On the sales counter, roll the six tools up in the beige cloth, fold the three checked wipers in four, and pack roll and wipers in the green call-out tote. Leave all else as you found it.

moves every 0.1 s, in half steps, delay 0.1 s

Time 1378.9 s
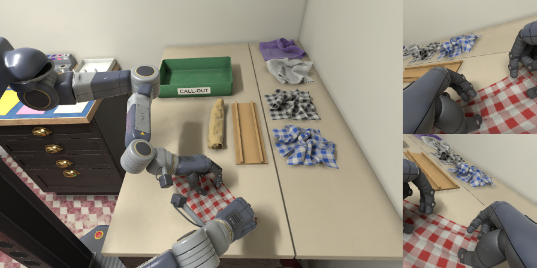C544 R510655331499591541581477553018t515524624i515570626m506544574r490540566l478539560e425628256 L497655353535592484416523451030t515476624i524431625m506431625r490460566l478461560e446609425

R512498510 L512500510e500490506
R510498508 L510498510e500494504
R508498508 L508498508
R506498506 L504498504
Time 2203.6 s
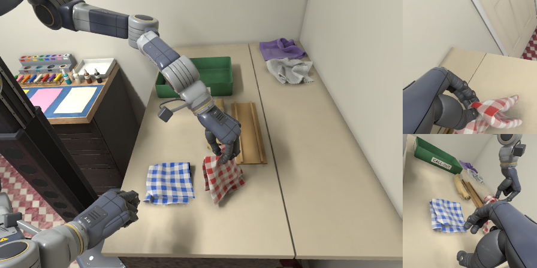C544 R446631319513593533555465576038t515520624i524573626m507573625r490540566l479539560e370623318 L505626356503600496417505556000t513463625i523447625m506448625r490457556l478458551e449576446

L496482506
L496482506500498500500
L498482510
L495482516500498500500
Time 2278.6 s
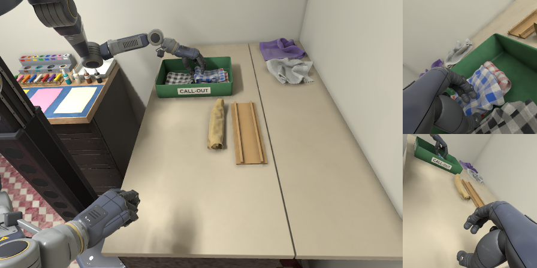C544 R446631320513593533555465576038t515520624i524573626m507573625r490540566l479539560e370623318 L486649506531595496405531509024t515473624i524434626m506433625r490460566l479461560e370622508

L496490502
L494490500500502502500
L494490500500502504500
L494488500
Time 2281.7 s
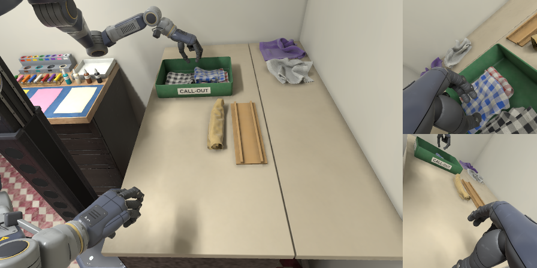C544 R446631320513593533555465576089t515495625i521600626m505597627r488560615l478547597e370623318 L481633505518598497402518510024t515473624i524434626m506433625r490460566l479461560e374614518

Rl499528495
Rr501507499l501510496
Rl500506497
R504496504502500498500
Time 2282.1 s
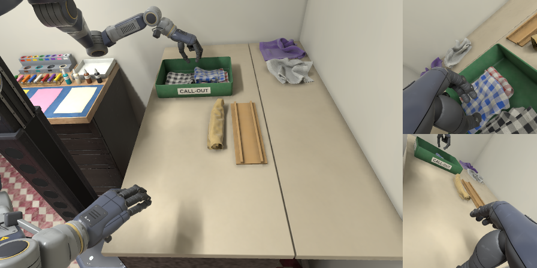C544 R446631320513593533555465576096t515488623i521606624m504607625r488605622l472601604e370623318 L481633505518598497402518510024t515473624i524434626m506433625r490460566l479461560e374614518

R514492511502500494500
R525486519502498490500
R535478529505496484500e508496494
R545472536509496480500e508496492
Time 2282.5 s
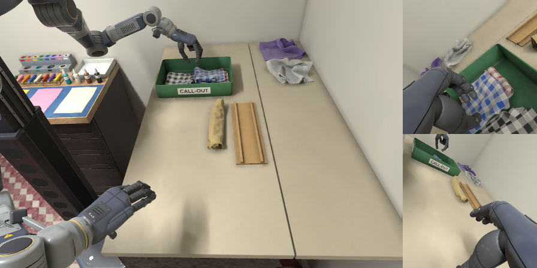C544 R450629322516592535553462576096t515488623i521606624m504607625r488607622l472604602e372623318 L481633505518598497402518510024t515473624i524434626m506433625r490460566l479461560e374614518

R552466544511496476500e514496495
R558456554513496472500e516496495
R560448564517496471500e520496495
R561440570521498471500e524498497
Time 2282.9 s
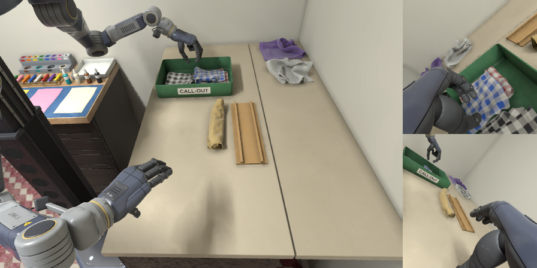C544 R464620334533584544541445573096t515488623i521606624m504607625r488607622l472605602e376622316 L481633505518598497402518510024t515473624i524434626m506433625r490460566l479461560e374614518

R563432579525498471500e526496497
R561426584529498471500e530496497
R557420586533500473500e532496499
R553416588539502477500e534496501
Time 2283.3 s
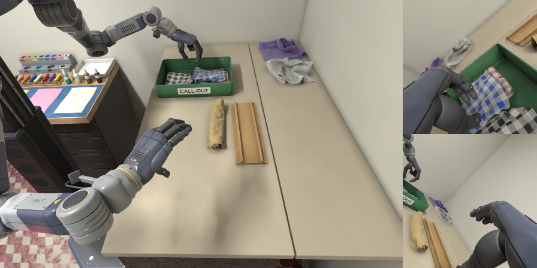C544 R477606350546568558528427563096t515488623i521606624m504607625r488607622l472605602e381621315 L481633505518598497402518510024t515473624i524434626m506433625r490460566l479461560e374614518

R549416590543504484500e536496503
R547420588544506490500e538496505
R543426586544506496500e540494508
R541438584544508506500e542494510
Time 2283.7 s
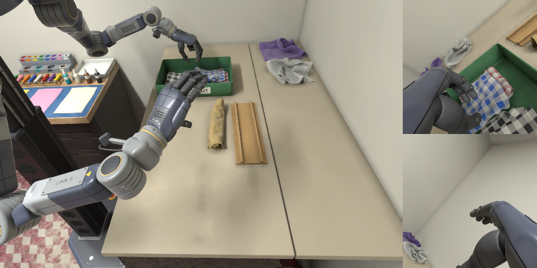C544 R489587371554541574519409537096t515488623i521606624m504607625r488607622l472605602e389619315 L481633505518598497402518510024t515473624i524434626m506433625r490460566l479461560e374614518

R541454582543510516500e544494512
R541470576539510522500e544494514
R543488568533514529500e543492516
R548508556525518535500e543492518
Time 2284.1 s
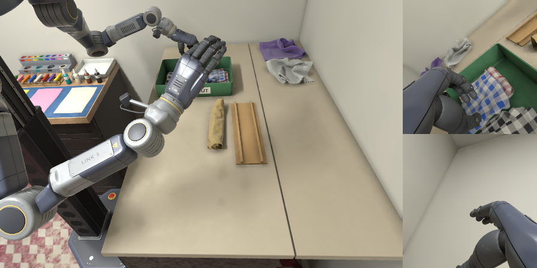C544 R499575389555523580531405505096t515488623i521606624m504607625r488607622l472605602e399617317 L481633505518598497402518510024t515473624i524434626m506433625r490460566l479461560e374614518

R552524540515522537500e541490516
R555536522507526538500e542486514
R554546506498528540500e538482511
R548556496488528540500e536480509
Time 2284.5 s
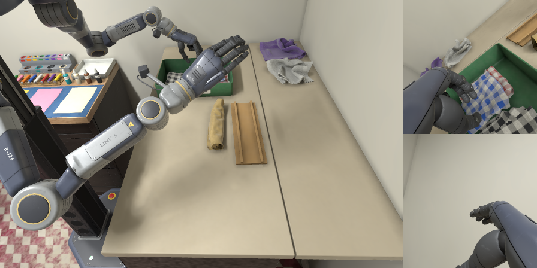C544 R511580399560529574556418487096t515488623i521606624m504607625r488607622l472605602e408614319 L482633505518598496402518510024t515473624i524434626m506433625r490460566l479461560e374614518

R536562489480526539500e534480507
R522564489476522541500e532482507
R508562492474518541500e532480509
R496562494472512539500e530480509
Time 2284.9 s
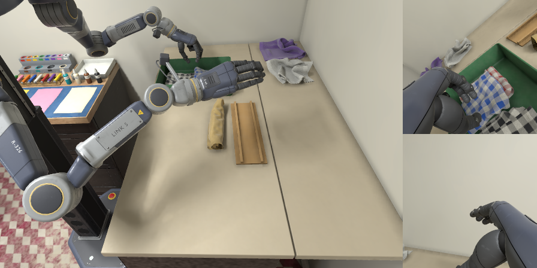C544 R520595397560557557576437484096t515488623i521606624m504607625r488607622l472605602e415610321 L482633505518598496402518510024t515473624i524434626m506433625r490460566l479461560e374614518

R486562495472506539500e528480507
R476558497472502539500e526480507
R466550499473500537500e526480509
R462546499475496535500e522482509
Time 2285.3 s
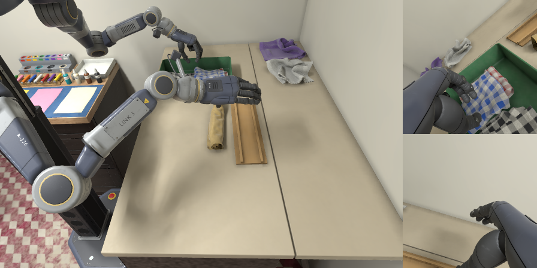C544 R517610396541582539591459490096t515488623i521606624m504607625r488607622l472605602e421606323 L481633505518598496402518510024t515473624i524434626m506433625r490460566l479461560e374614518

R460538500477494531500e520484509
R460532500479492529500e520484509
R460526498481492527500e518486507
R464520499485492523500e514488507
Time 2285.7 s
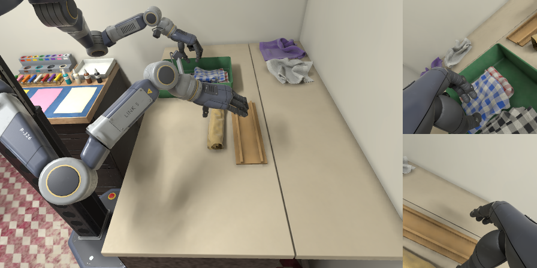C544 R508620395518595524598482499096t515488623i521606624m504607625r488607622l472605602e425603325 L481633505518598496402518510024t515473624i524434626m506433625r490460566l479461560e374614518

R468514499487492518500e512490506
R472508497489494514500e510492504
R478506497492496512500e508494504
R486504499496496508500
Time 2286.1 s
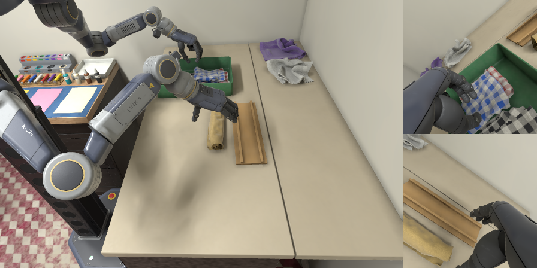C544 R500624395501599514600498506096t515488623i521606624m504607625r488607622l472605602e428600326 L481633505518598496402518510024t515473624i524434626m506433625r490460566l479461560e374614518

hold
R498498498500500500500
R498498498
hold
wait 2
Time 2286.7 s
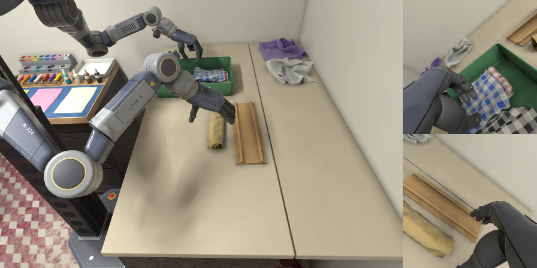C544 R499624395499599512600500508096t515488623i521606624m504607625r488607622l472605602e428600326 L481633505518598496402518510024t515473624i524434626m506433625r490460566l479461560e374614518

hold
R498500496
hold
R496498496
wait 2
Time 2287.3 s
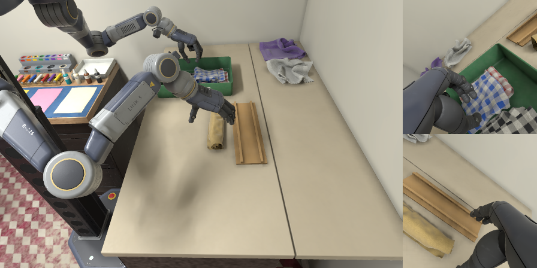C544 R499624394499599512600500508096t515488623i521606624m504607625r488607622l472605602e428600326 L482633505518598496402518510024t515473624i524434626m506433625r490460566l479461560e374614518

Li500499500
Lt500505501i500493502m500497501r500500502
Lt499517502i500481502m500487502r500501515l501502506
Lt500530501i498468500m499473502r498490540l501498528
Lt500533498i497468497m498469500r497458553l497473547
Lt501525496r496434540l491439538
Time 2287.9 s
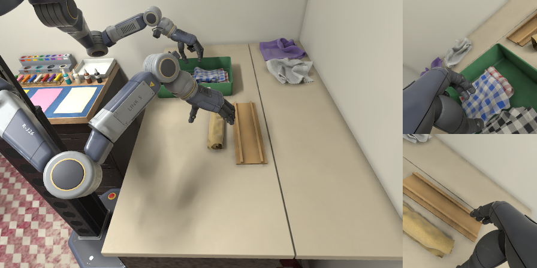C544 R499624394499599512600500507096t515488623i521606624m504607625r488607622l472605602e428600326 L482633505518598496402518510055t514488627i524416628m506421628r490461582l480464568e374614518

Lt500513497m498484498r499444517l491440517
Lm499492498r501473502l497462497
Lr501490498l501486494
Rt500505501i500495501m500495500r500495500l500497502 L498498498t500495501i500505501m500504499r500502499l501505502
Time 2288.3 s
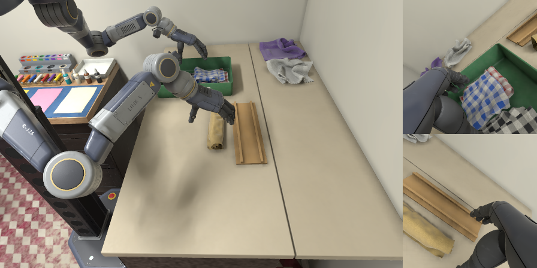C544 R499624394499599512600500507096t515488623i521606624m504607625r488607622l472605602e428600326 L482633505518598496402518510096t515512623i521395624m504395626r487398623l471403606e374614518

R498500498t500512501i500488501m500488500r500488500l501491505 L500498494t500488501i500512501m500512500r500508499
Rt500512501i500487501m500488500 L502496488500502502500t500484501i500513501m500512500r500510499
R498502498t500513500i500489500m500488500r500490499l501491504 L507492478t500487500i500511500m500512500r500510499l500508502e518488511
Rt500512500i500489500m500488500r500489500l500491503 L509490472500502502500t500488500i500511500m500512500r500511500l501509501
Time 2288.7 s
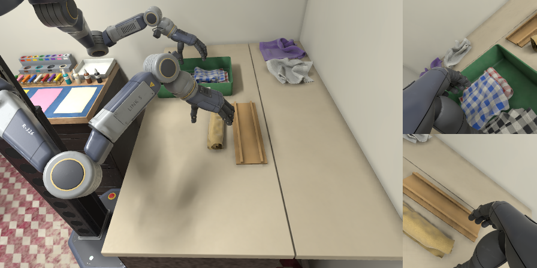C544 R499625394499599512600500507083t515498624i521594626m504597625r488597622l472597606e428600326 L482633504517598496402517510082t515502624i521406626m504404625r488404622l472407608e375614518

R498502500t500512500i500490500m500488500r500489500l500491502 L511490466500502502500t500494500i500510500m500512500r500512500
R498504500t500507500i500496500m500495500r500495500l500491501 L513488462500502504500t500493500i500504500m500505500r500505500
R500504500t500504500i500496500m500495500r500495500 L514488460498502504500t500499500i500499500r500505500
R500504498500502500500t500504500m500499500 L514488460498502504500t500494500i500502500m500501500r500502500
